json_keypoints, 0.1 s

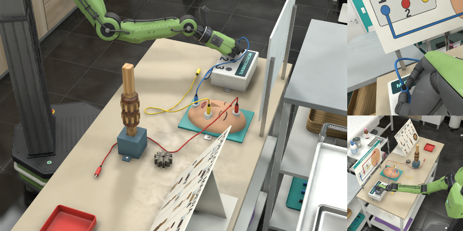R 714 -343 73, 69 33 -64, 47 -88 5, 1, tips 21 36 107, 18 58 108, 7 45 62, -10 43 56. Base. Camera 184 -1968 1155, 13 76 -64, 99 -17 0
{"arm": {"points": [630.2, -381.9, 150.2, 708.6, -333.4, 72.8, 718.4, -351.8, 73.9], "thumb": [20.5, 35.7, 106.6], "index": [18.2, 58.1, 108.2], "middle": [6.8, 45.1, 62.5], "ring": [-9.9, 42.9, 55.6]}, "base": [0.0, 0.0, 0.000]}

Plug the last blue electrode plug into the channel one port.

{"arm": {"points": [630.0, -382.2, 150.9, 708.5, -333.7, 73.6, 717.9, -351.4, 74.6], "thumb": [16.5, 50.7, 97.1], "index": [21.7, 42.1, 97.7], "middle": [6.8, 45.1, 62.4], "ring": [-9.8, 43.0, 56.3]}, "base": [0.1, 0.0, 0.000]}
